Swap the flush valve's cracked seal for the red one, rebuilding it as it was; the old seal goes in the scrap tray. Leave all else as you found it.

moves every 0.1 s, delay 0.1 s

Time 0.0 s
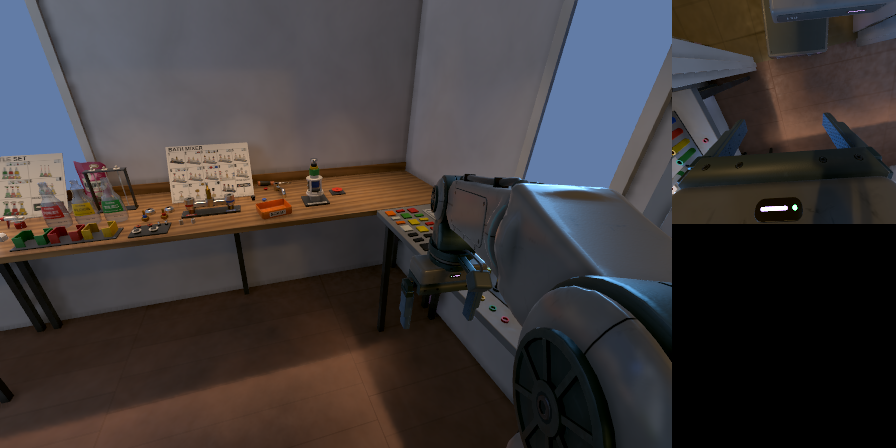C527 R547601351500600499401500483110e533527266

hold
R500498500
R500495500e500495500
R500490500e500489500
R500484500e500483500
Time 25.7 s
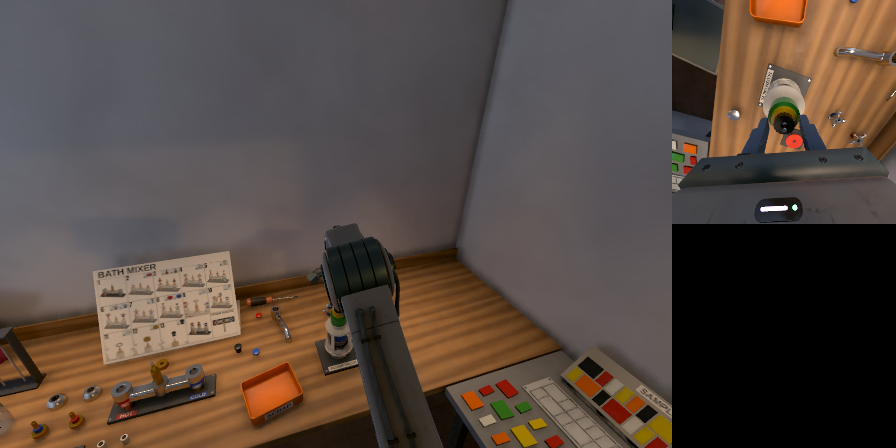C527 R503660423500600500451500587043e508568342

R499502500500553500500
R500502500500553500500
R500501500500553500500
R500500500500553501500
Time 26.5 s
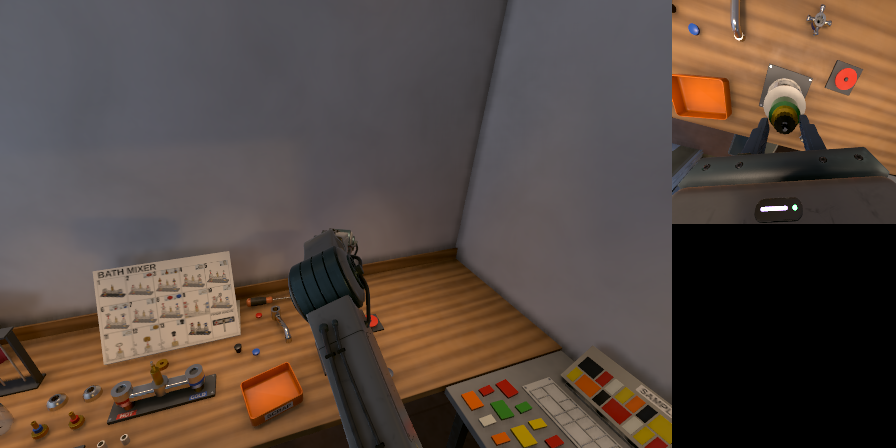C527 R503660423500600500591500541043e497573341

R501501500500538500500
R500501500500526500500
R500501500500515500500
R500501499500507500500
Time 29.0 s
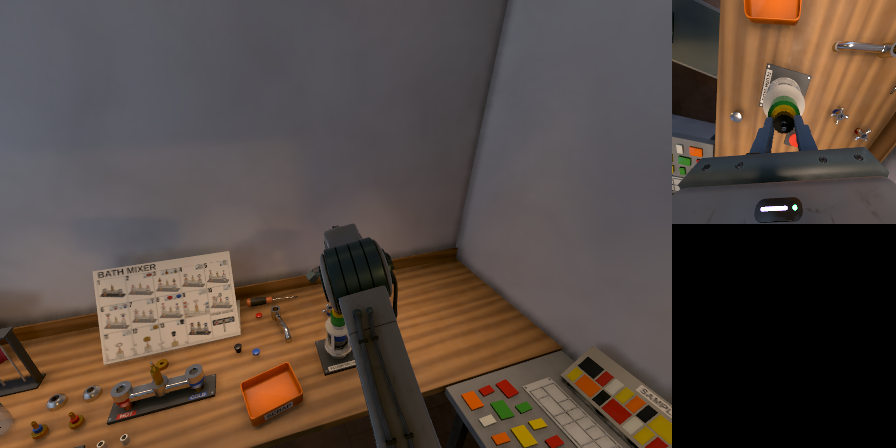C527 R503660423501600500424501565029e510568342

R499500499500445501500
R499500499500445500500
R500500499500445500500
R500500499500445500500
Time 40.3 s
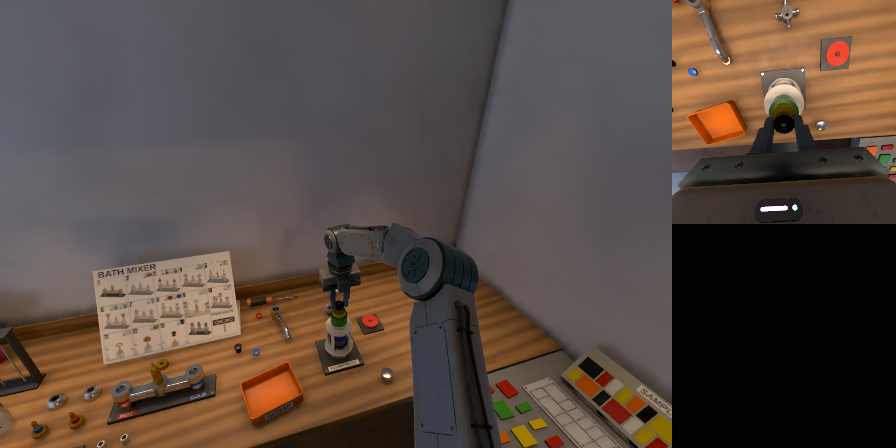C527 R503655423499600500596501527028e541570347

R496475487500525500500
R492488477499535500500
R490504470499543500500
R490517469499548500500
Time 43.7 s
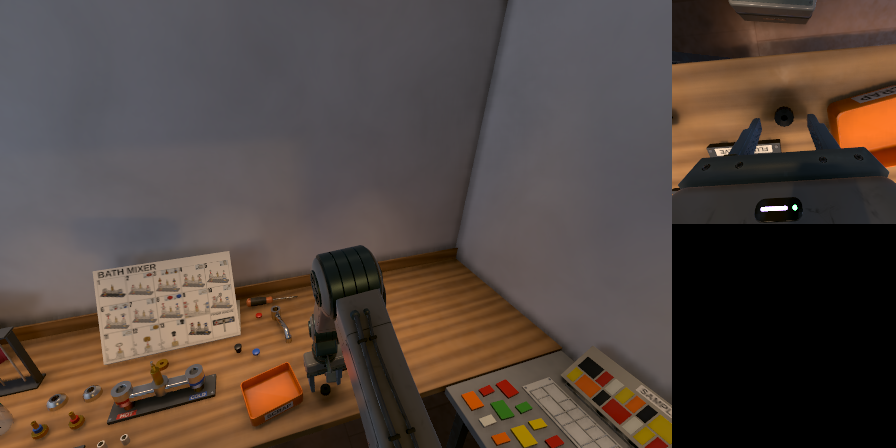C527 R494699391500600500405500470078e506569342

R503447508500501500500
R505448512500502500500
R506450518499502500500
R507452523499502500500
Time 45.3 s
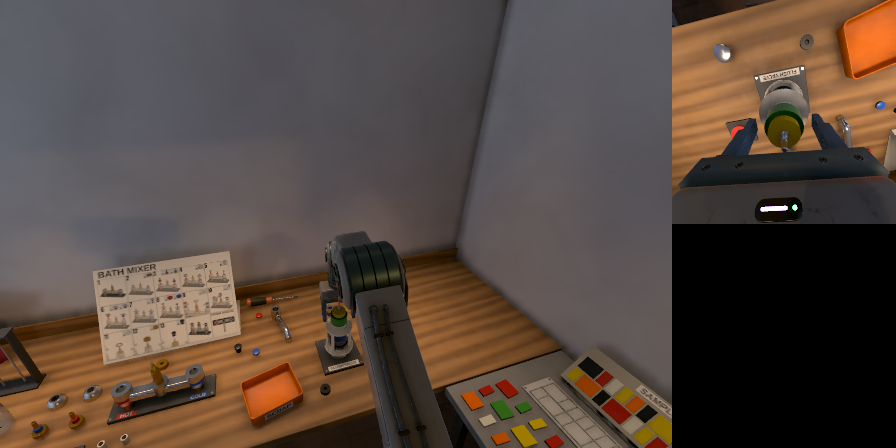C527 R503670423500600500402500481078e514571346

R500501499500500500468
hold
hold
hold
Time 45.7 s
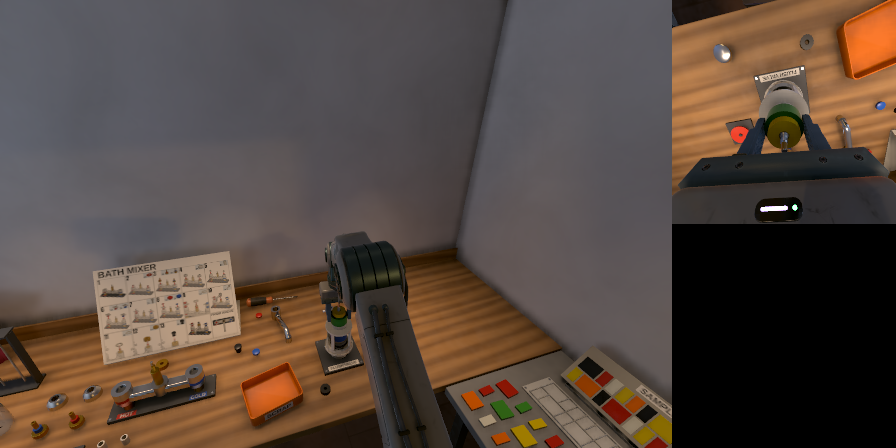C527 R503670423500600500402500481051e514571346

hold
R500501500500500500494
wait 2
R500496500
R500491500
R500483500
R500477500
R500473500
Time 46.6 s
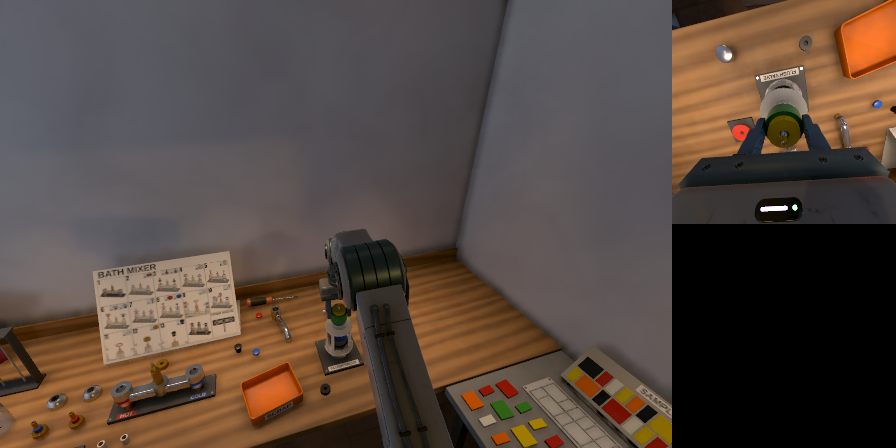C527 R503663423500600500402500481051e514568344

R500471499
R501471499
R502474496
R505483490500501500500
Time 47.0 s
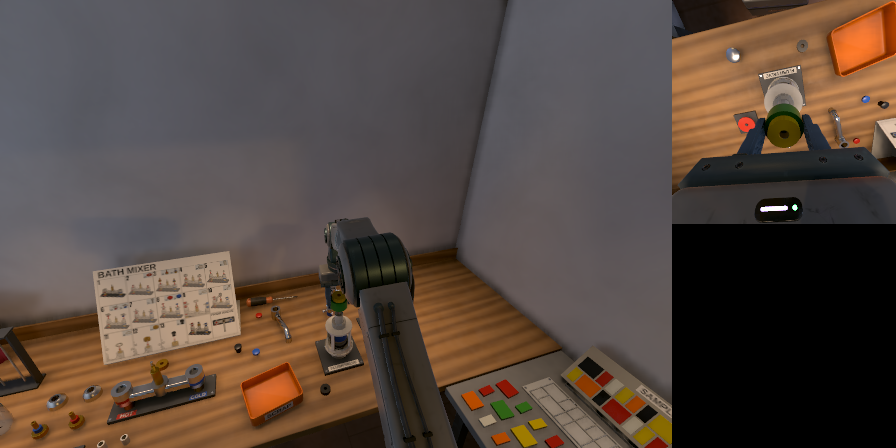C527 R504652422500600500402500481051e515563340

R508494482
R512508474500501500500
R515519469500502500500
R515531467
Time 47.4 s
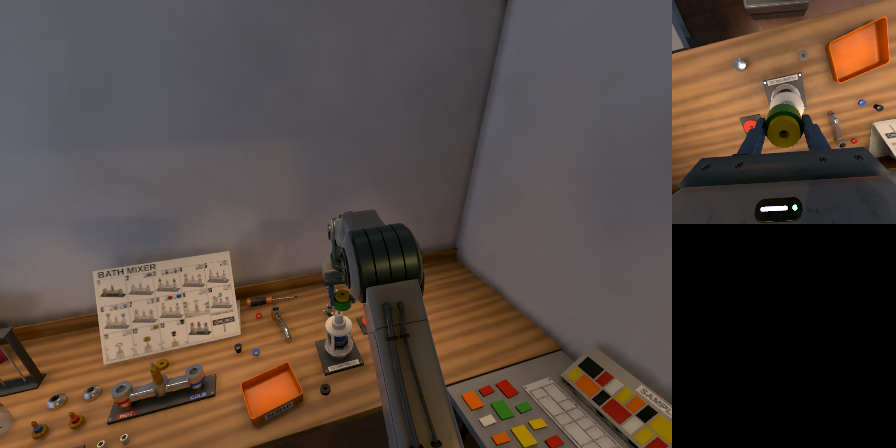C527 R508652412500600500401500483051e517555334

R514539469500502499500e499494493
R512545473500502499500e498501500
R510547477500502500500e500506506
R509549482
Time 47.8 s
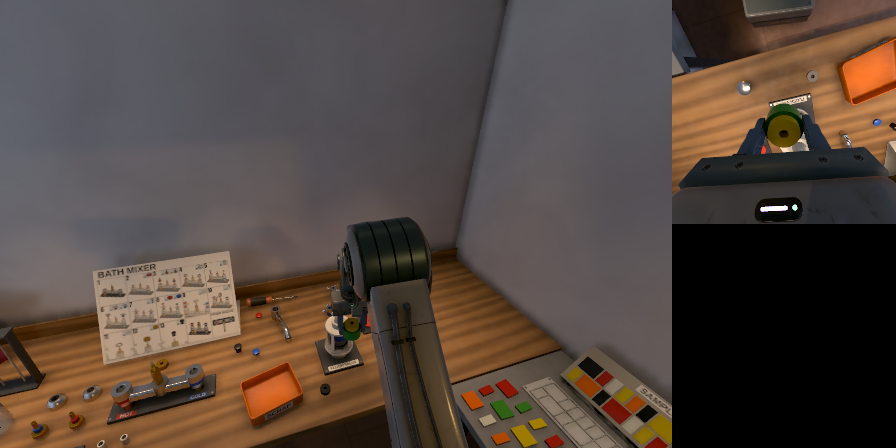C527 R513668401500600500401500485051e518555333

R507551485
R505553489500501500500
R504552492
R502547495
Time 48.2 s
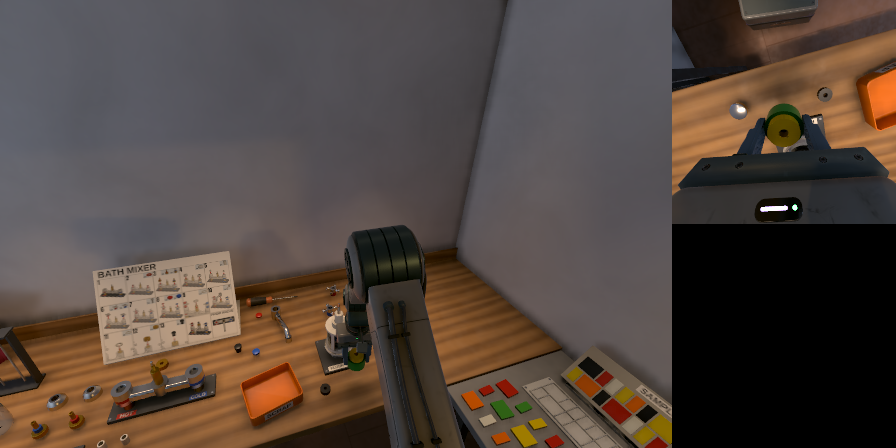C527 R516690395500600500401500487051e518564342

R501540497
R501530499
R501521500
R500513500
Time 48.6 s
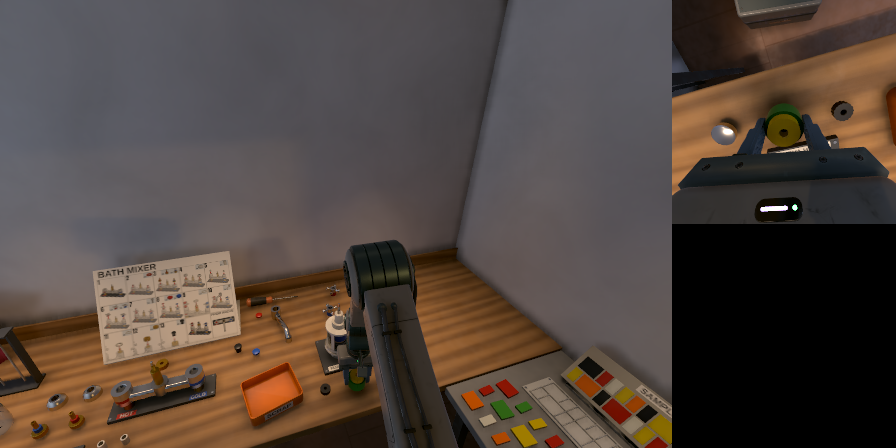C527 R517705394500600500401500487051e518573348

R499507500
R500503500
R500503500
hold
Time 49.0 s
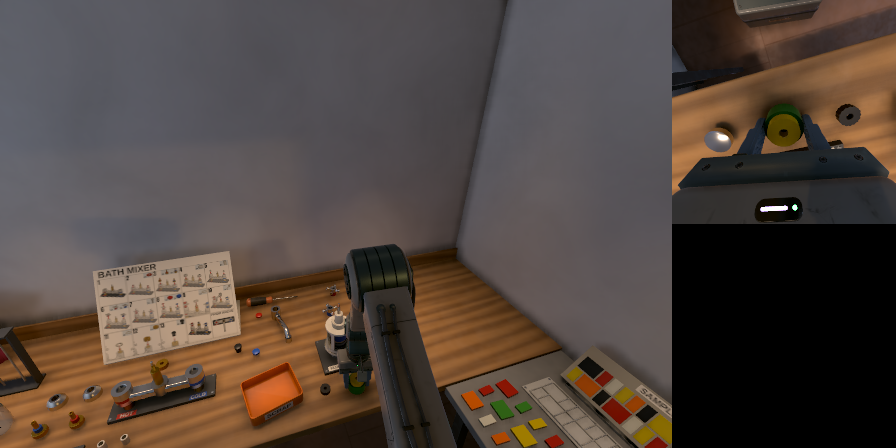C527 R517707394500600500401500487051e518574349

hold
R500502500
R500501500500500500519
hold
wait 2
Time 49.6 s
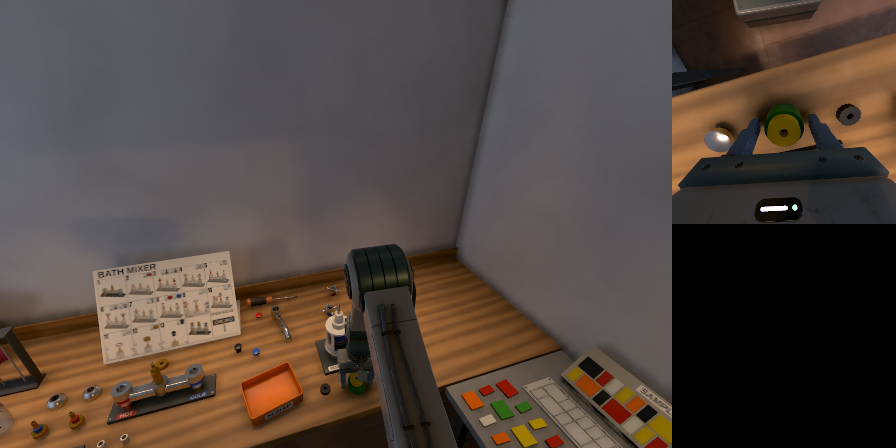C527 R517707394500600500401500487070e518574348

R500499500
R500491500500501500500
R500480500500504500500
R499470501500517500500
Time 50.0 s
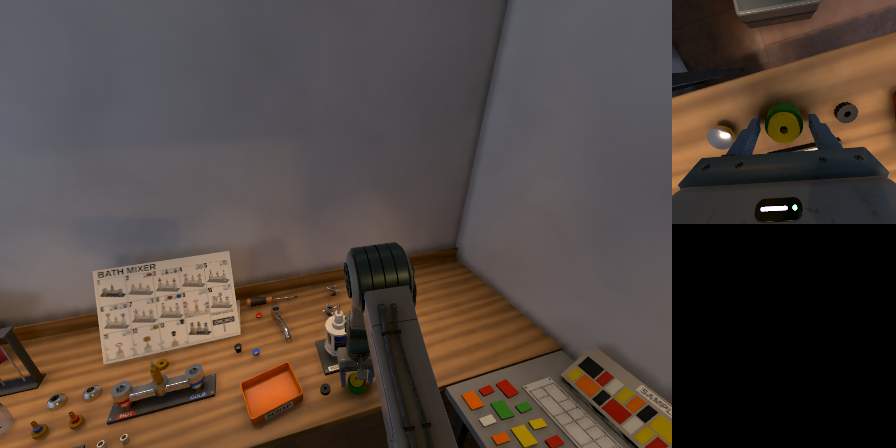C527 R516703394500600500401500490070e517571346

R499464502500532500500
R498465503500542500500
R498470504499548500500
R497473506499550500500
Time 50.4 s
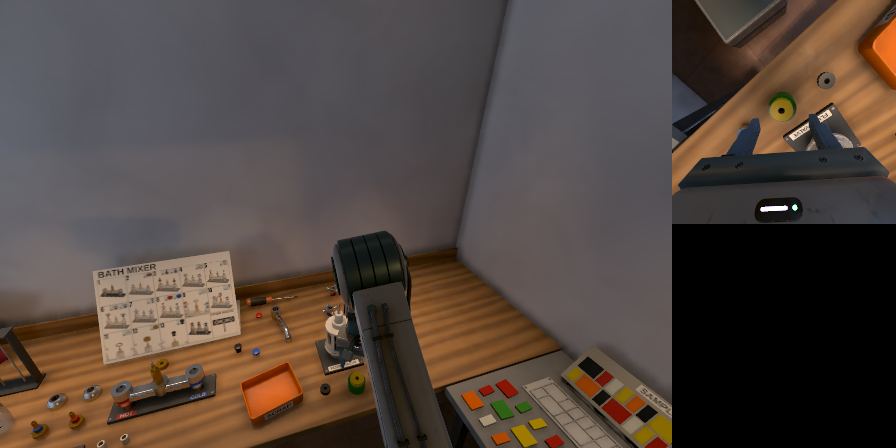C527 R516686396500600500416500555070e511563339

R496474508500550500500
R496474509500550500500
R495475510500550500500
R494477513500550500500
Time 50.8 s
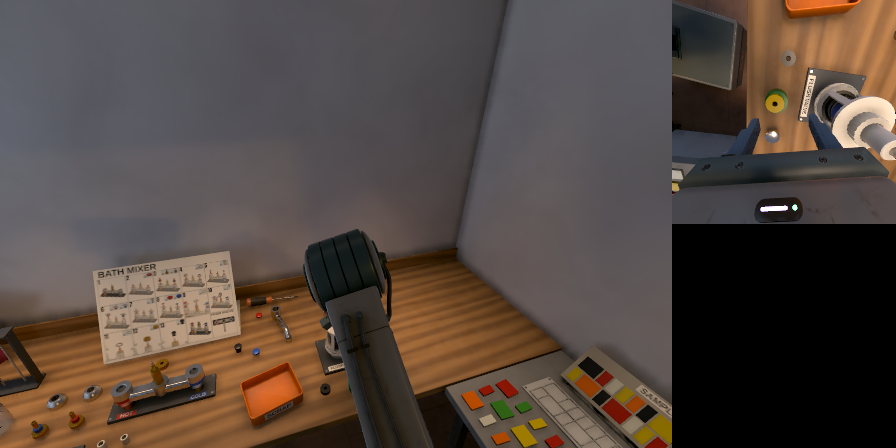C527 R514676399500600500467500594070e502561334

R493479515500550500500
R492481517500550501500
R491483519500550501500
R491487522500550500500
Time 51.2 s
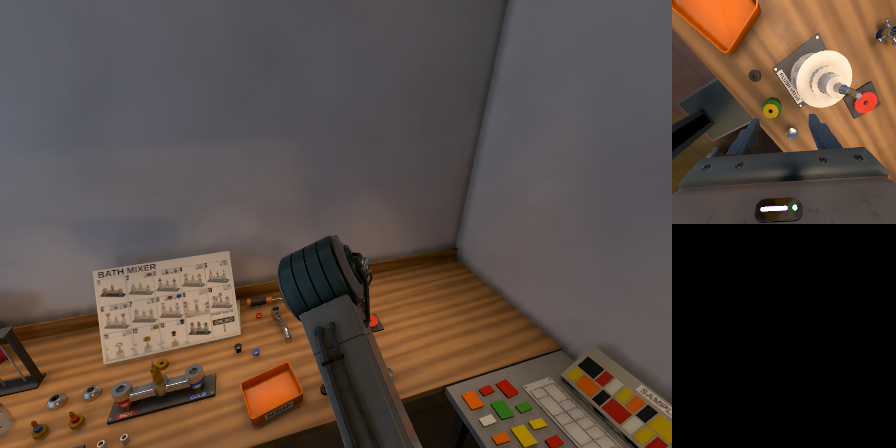C527 R510666408499600500549500587070e494564333

R489491524500550500500
R488497525500550500500e483527511
R488503526500548500500
R489514524500542500500
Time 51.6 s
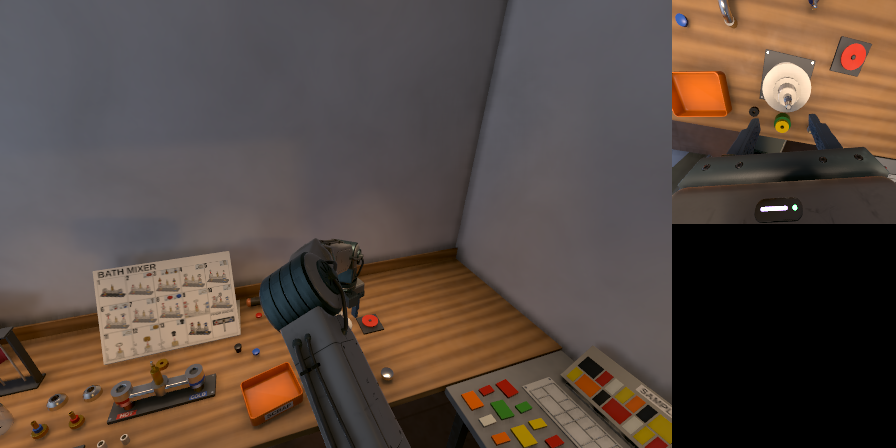C527 R506664417500600500592500540070e488575337

R491522520500534500500
R495523511500521500500
R499519504500509501500
R501512500
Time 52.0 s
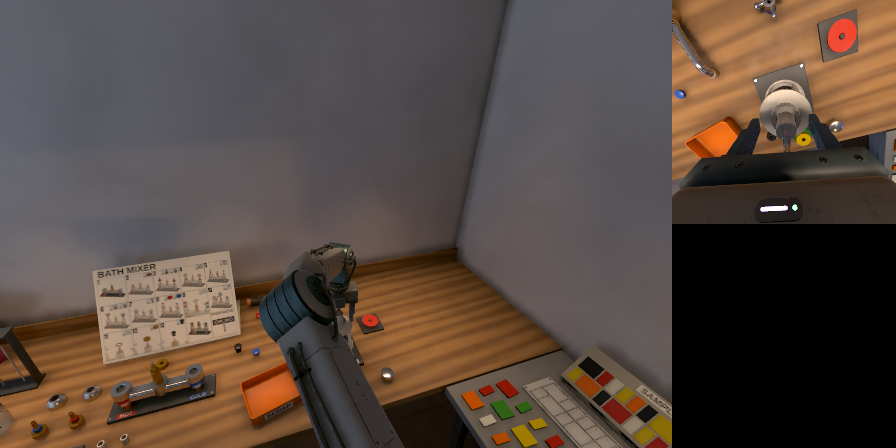C527 R503673423500600500600500507070e486585342

R501507500501500500500
hold
R499502500500500500500
R500501500
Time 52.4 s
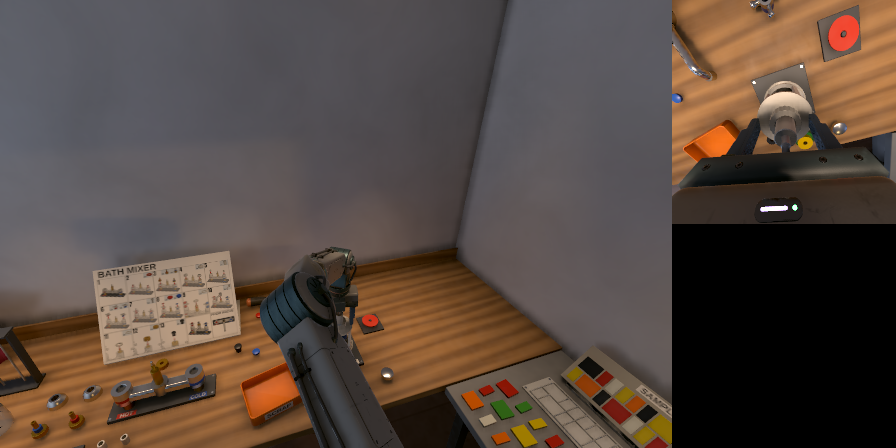C527 R503675423500600500600500507070e486586342

hold
R500501499500500500463
hold
hold
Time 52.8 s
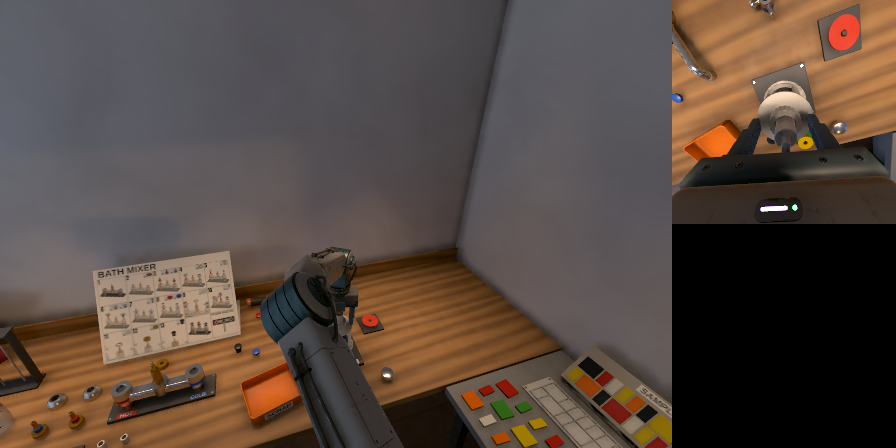C527 R504675423500600500600500507042e486586343

hold
R498500500500499500500
R498500500500494500500
R499500500500487500500
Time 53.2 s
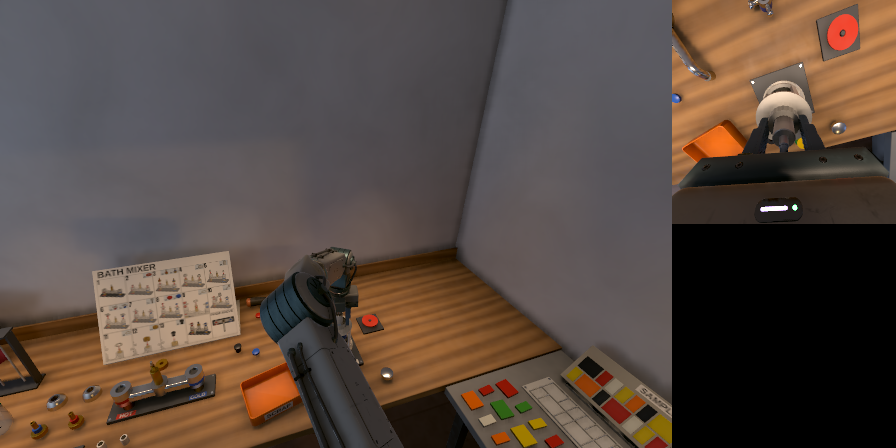C527 R504675423500600500599500511042e486585342

R499500501500476500500
R499500501500466500500
R498500501500456500500
R498500500500449500500
